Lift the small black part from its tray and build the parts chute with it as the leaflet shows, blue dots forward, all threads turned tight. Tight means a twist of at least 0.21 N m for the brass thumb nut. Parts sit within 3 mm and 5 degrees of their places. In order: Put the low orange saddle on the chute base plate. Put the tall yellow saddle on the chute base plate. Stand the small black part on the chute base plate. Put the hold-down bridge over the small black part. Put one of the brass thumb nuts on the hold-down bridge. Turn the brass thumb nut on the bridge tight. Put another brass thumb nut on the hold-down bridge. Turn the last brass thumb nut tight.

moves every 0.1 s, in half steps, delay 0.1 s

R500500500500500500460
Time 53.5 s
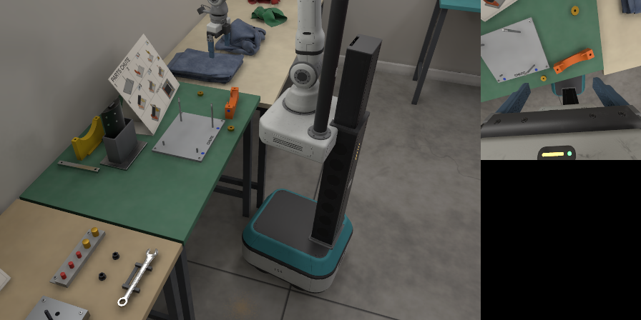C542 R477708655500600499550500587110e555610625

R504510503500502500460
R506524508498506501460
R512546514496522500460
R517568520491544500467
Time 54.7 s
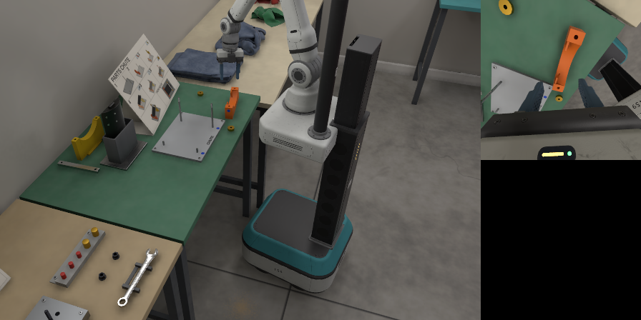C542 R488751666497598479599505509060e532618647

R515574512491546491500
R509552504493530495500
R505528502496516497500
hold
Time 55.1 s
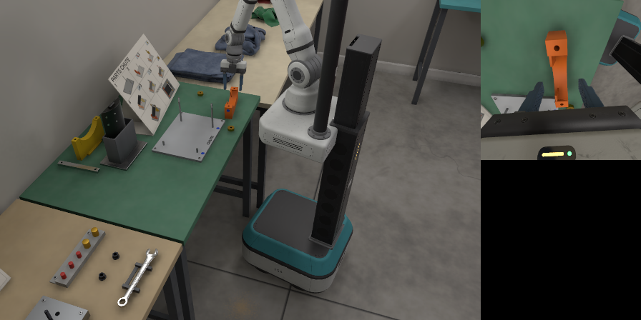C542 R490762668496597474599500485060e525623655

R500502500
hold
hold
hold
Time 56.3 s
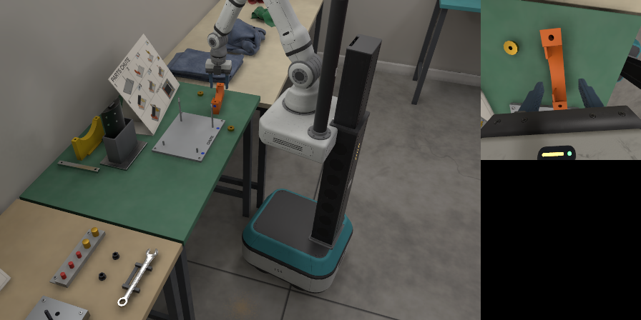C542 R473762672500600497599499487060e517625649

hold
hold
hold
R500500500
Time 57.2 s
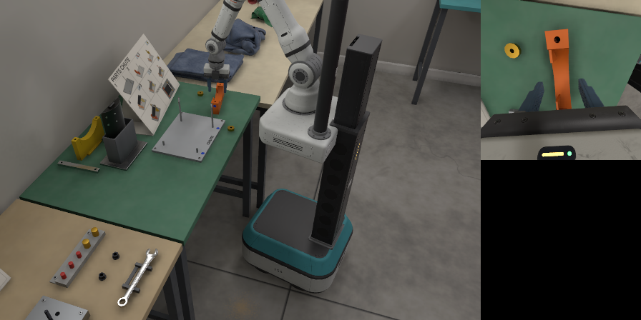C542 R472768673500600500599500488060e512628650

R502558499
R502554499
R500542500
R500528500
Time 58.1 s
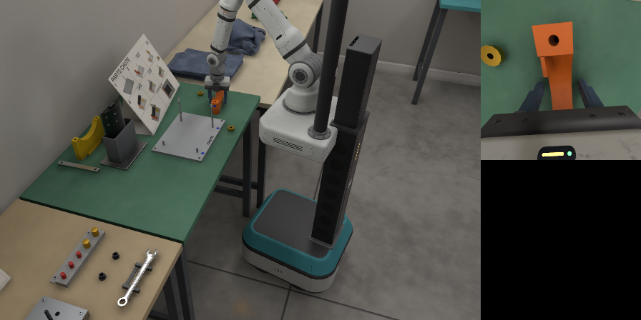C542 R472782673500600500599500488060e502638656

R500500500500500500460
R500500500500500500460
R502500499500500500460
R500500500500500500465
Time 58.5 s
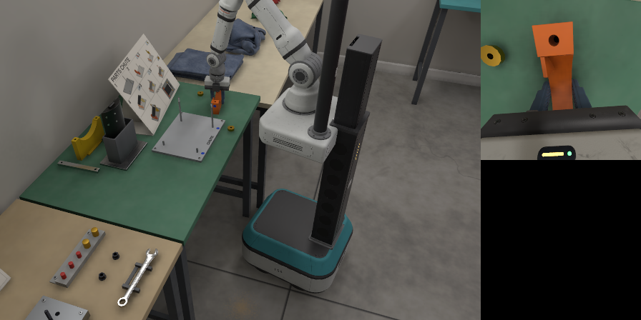C542 R472782673500600500599500488034e502638656

hold
hold
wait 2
R500480500
R500456496500498500500
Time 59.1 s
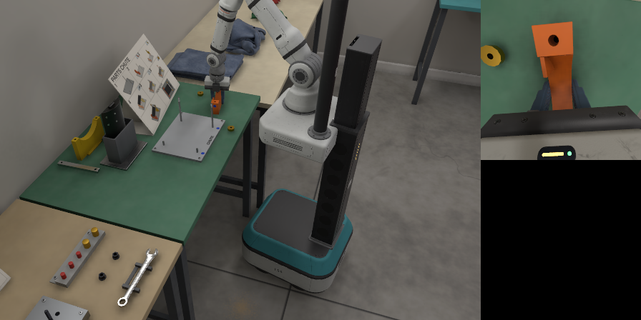C542 R472781673500600500599500488034e503637656

R496428484500490500500
R492410468500478500500
R486404453499470498500
R485406442499466498500
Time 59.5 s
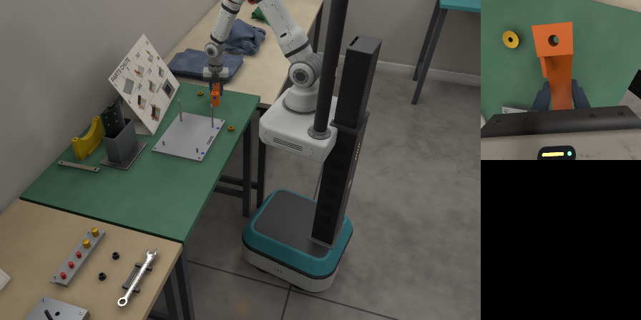C542 R470764667500600500600500502034e513626646

R481414433500464500500
R480422423498462501500
R477432413498462501500
R474444408499462498500
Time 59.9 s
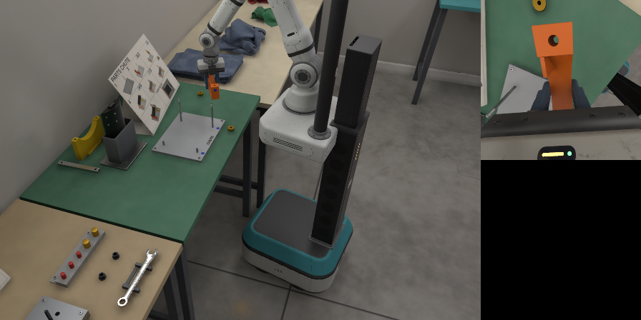C542 R466748651500600500596500529034e524618634

R470460400499462498500
R468476397498460501500
R466494393498460501500
R466508393500462500500
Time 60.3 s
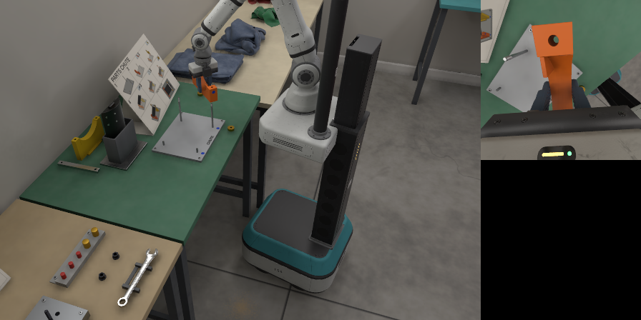C542 R460742630500600500584500555034e524617625

R463524395499462498500
R463536400497462499500
R461546405498462501500
R460554408498460501500
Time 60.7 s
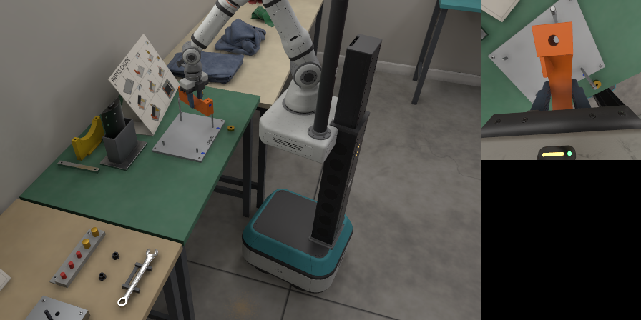C542 R452748609501600500566499575034e514622617

R458560411498458501500
R455566420498458501500
R455570429498462501500
R457570437500466500500
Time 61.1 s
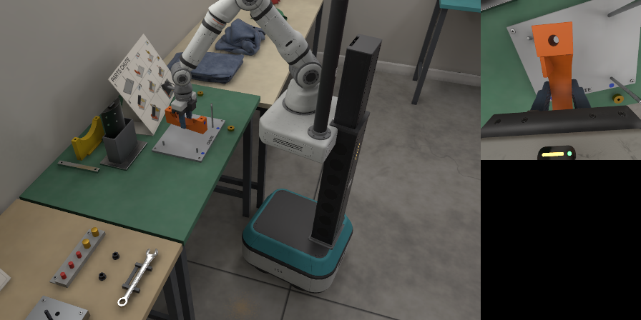C542 R442762592501600500541500591034e500633607

R467560454500478500500
R479544473
R490522489498498501500
R496508497
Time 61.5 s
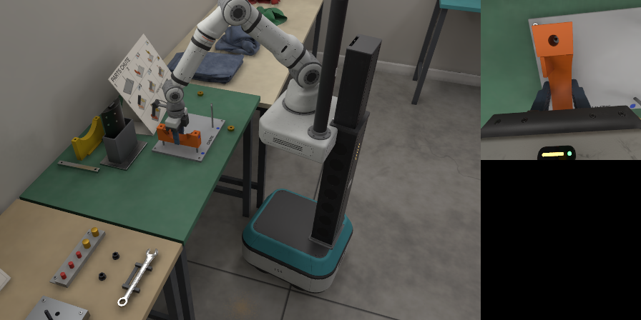C542 R437771586501600500531500595034e493641602

hold
hold
R503504501
R503512501
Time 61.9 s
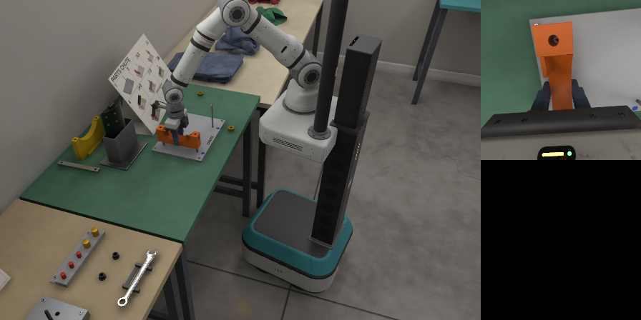C542 R437772586501600500531500595034e492641602

R503518501
R500518500
R500520500
R500520500
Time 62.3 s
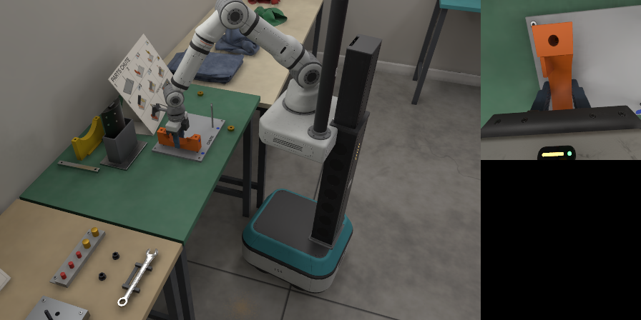C542 R437776586501600500531500595034e490644602

R500518500
R500516500
R500510500
hold
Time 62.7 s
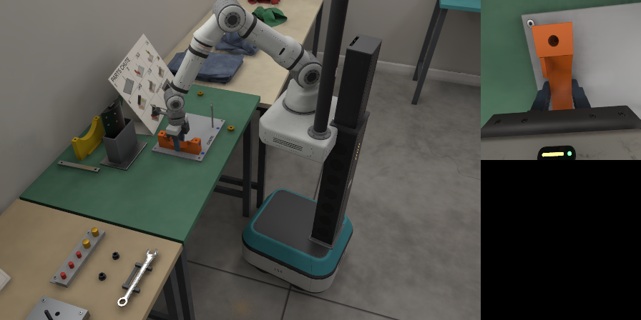C542 R437779586501600500531500595034e489646601

hold
R503504501500500500515
hold
hold
hold
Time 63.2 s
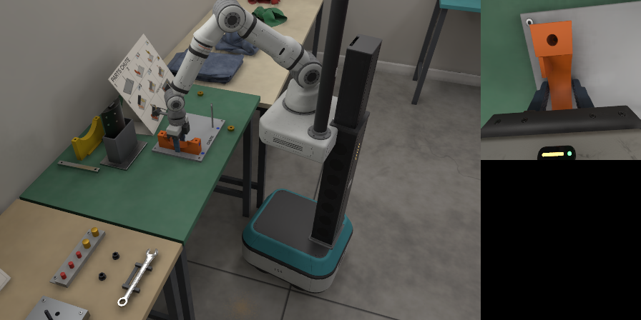C542 R437780586501600500531500595049e488646601

R500498500
hold
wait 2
R500482500
R499462498
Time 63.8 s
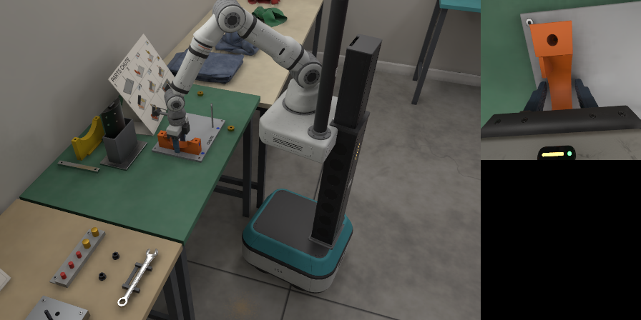C542 R437780586501600500531500595049e489645601

R500438500
R500420500
R498410501
R500412500
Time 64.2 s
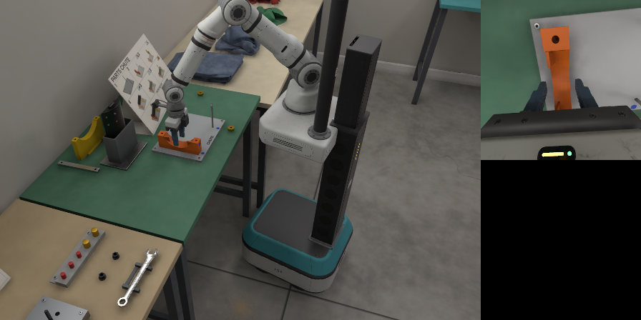C542 R437765586500600500531500595049e497636604

R500432500
R500454500
R500478500
R500492500
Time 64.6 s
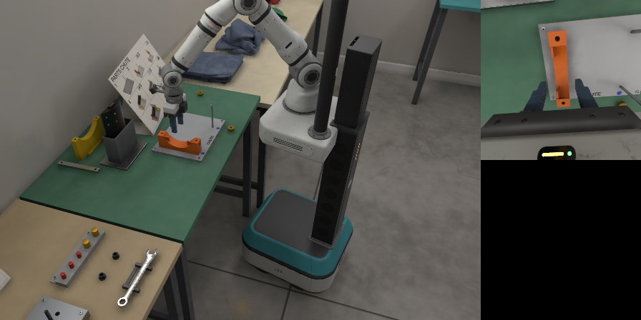C542 R437752586500600500531500595049e503632605

hold
R500500500
hold
B500500504
B499500511
B499500521
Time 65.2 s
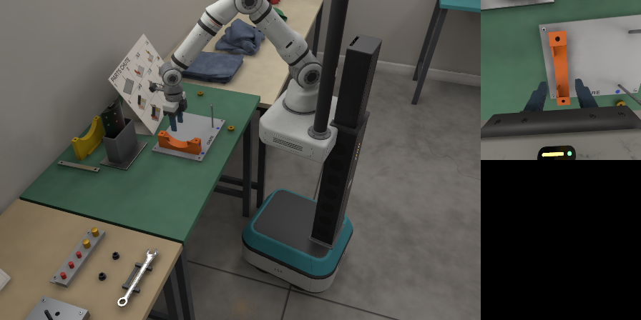C542 R437752585501600500531500595049e503632605

B499500532
R501500497 B498501543
B497501554
B498501564
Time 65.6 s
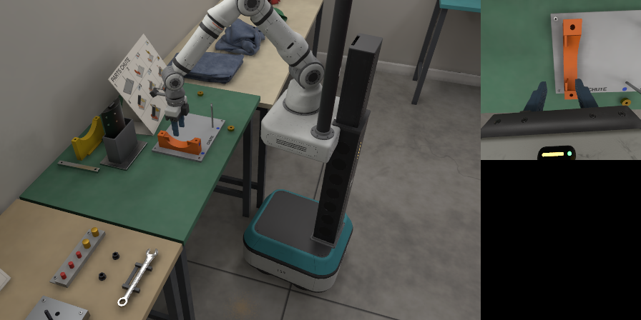C542 R442752575501600500524500597049e505632599

R502498499 B499503573
R498502496 B498502582
B497502590
B497505597
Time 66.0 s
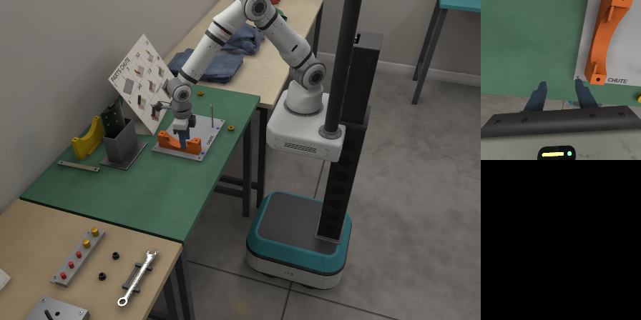C542 R453752553501600500507500600049e511632588

B498507599
B496505604
B495506609
B497511608
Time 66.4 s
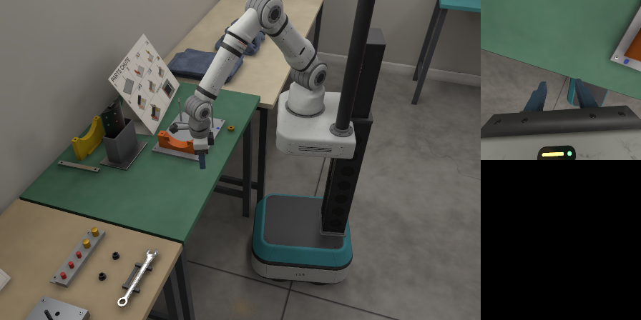C542 R472751527500600500484501599049e520632574

R493508490 B495509610
B492507612
B494512610
B495516607
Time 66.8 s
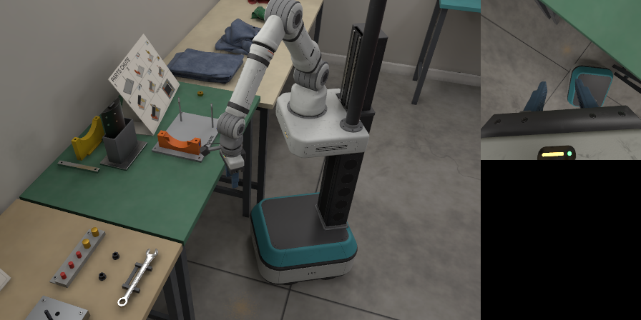C542 R496751507500600500463501593049e531632564

B493512607
R507492512498498501500 B496513614
B503519600
R494514480 B503516584
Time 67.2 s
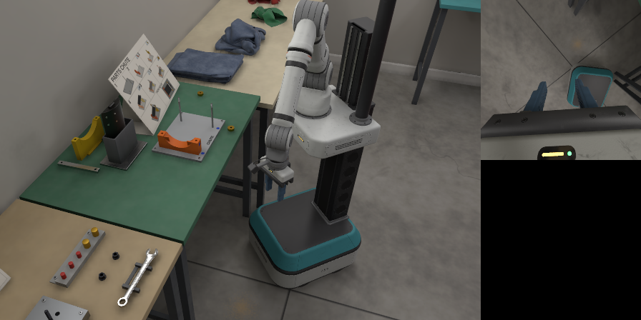C542 R537752484500600500435500576049e555631550

R494502501 B500510570
B501512573
R500502496 B501515564
B498513562
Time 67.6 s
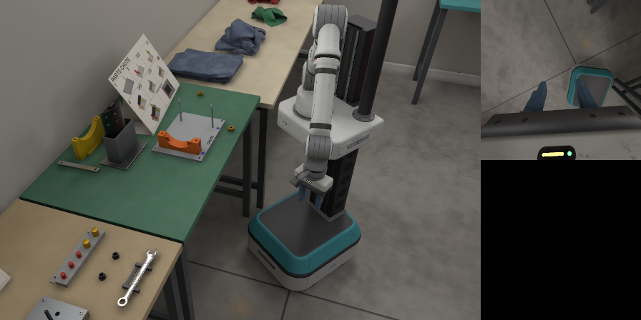C542 R559753478500600501424500564049e566632547

B498513559
B500516549
B499516538
R496504497500502500500 B498515529
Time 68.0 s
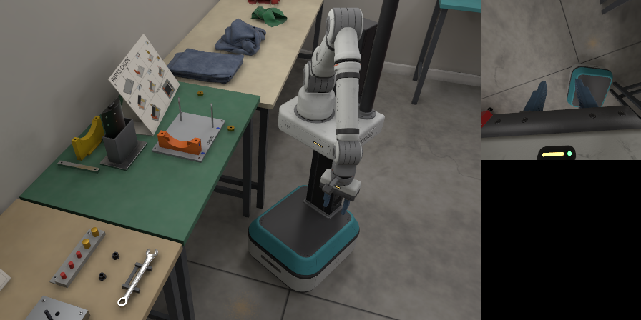C542 R577753476500600501416500554049e575632546

R497492508 B498516522
B499517513
R497504495 B502516513
B509517518
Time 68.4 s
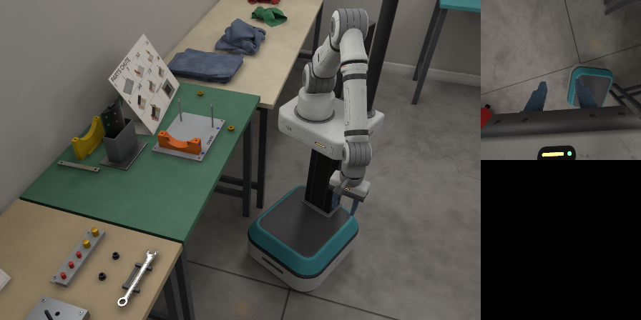C542 R581752477500600500414500552049e577631546

R501498502 B519517524
B528517528
B535516534
B541516546
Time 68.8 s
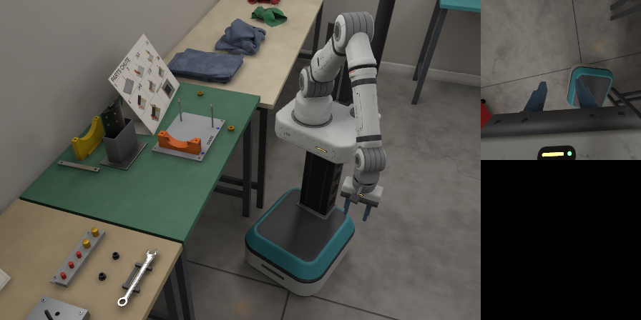C542 R589752470500600500410500543049e579631539

R503500501 B546517557
B548518564
B548519567
B547521564
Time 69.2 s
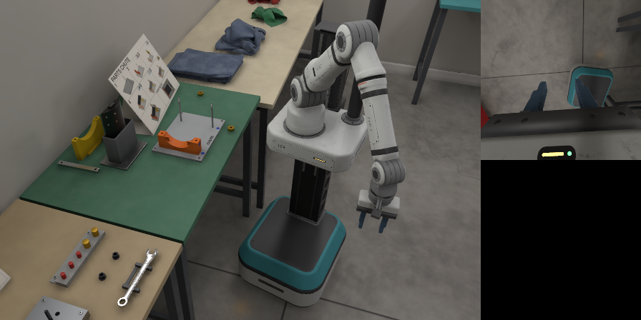C542 R600752458500600500404500529049e578632525

B543522558
B536522549
B528524534
B519526518
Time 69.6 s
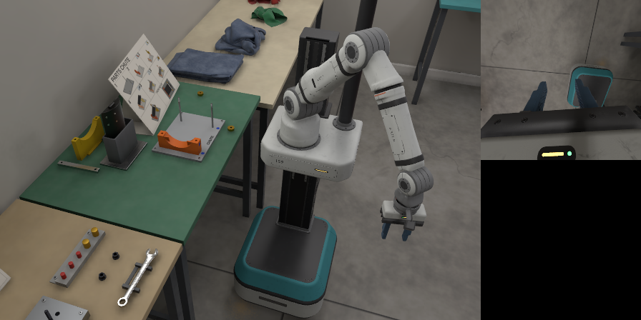C542 R615752449500600500401500511049e583631509

R499502498 B509526504
B503527491
R499498503500500500500 B504528478
R499500498 B511527466
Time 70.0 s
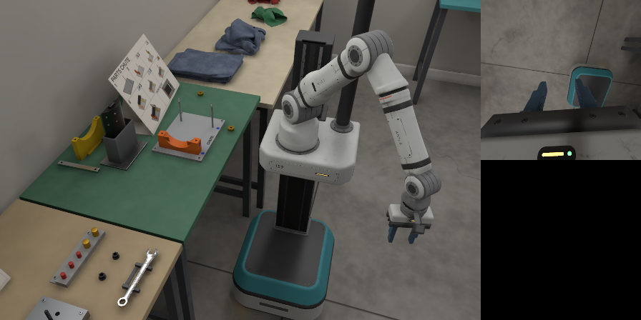C542 R617752447500600500400500508049e583632506

B519526448
R495500496 B526525426
B532523407
R497500499 B537521390
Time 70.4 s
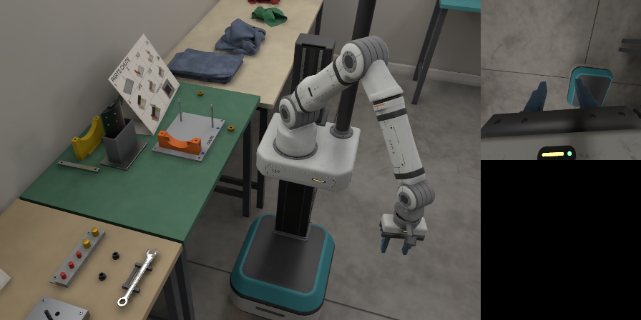C542 R605752433500600500401500515049e574631494

R496502497500502500500 B541518375
B543517365
R500500500 B544514359
R500500500 B544510357
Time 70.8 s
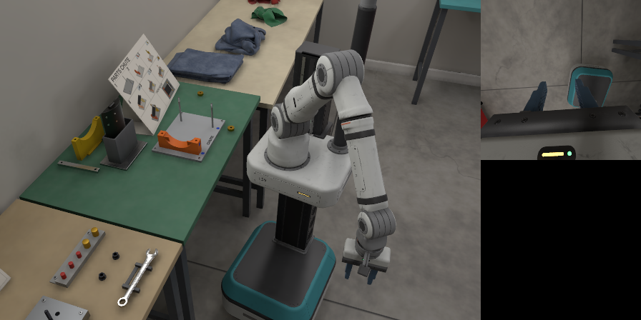C542 R575752412500600500405500532049e559631480

R496500500 B543506356
B540503358
B537499368
R501498502 B534495387
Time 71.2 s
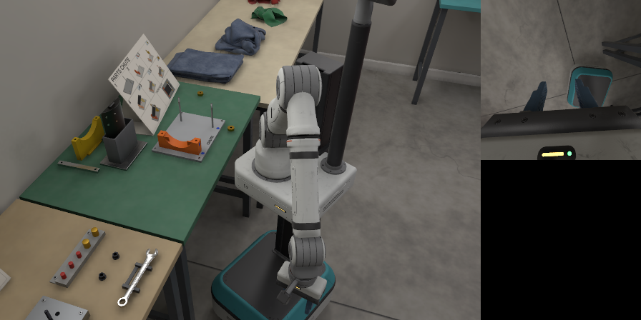C542 R525752392500600500418500557049e525632460

B529492407
R501500502 B523491429
R507498501 B517487457
R505498502500498500500 B510484485
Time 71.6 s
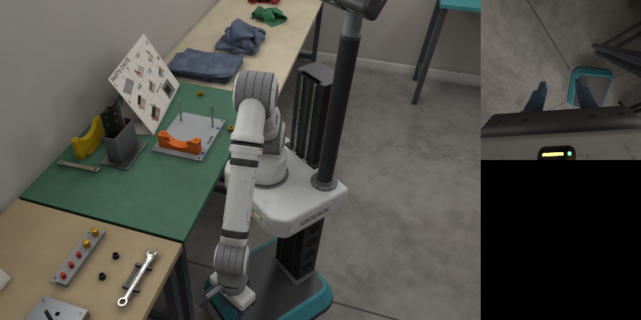C542 R490752389500600500432500573049e504631456

R505498502
R510498502
hold
hold
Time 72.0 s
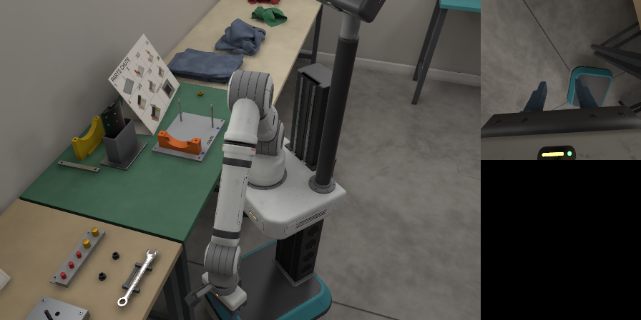C542 R489752389500600500431500573049e504631455

hold
hold
hold
hold
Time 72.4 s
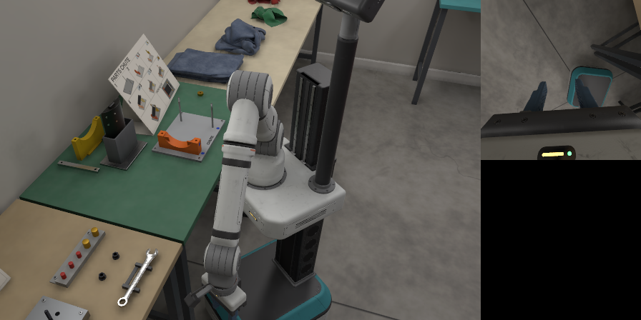C542 R490752388500600500431500573049e504631455

hold
R499500503500500500497 B500500500
R489498517
R476498535
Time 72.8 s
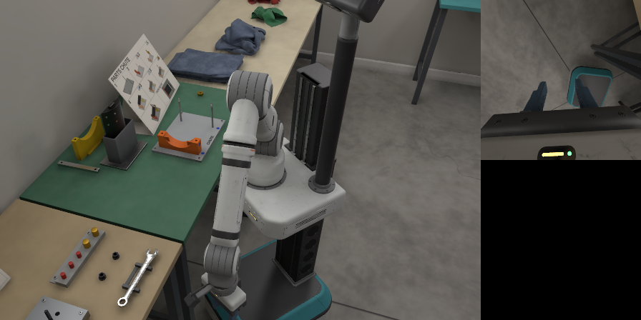C542 R489752390500600500431500573046e504631456

R458496558
R443496576500498500500
R435496586500496500500
R431496588500496500500
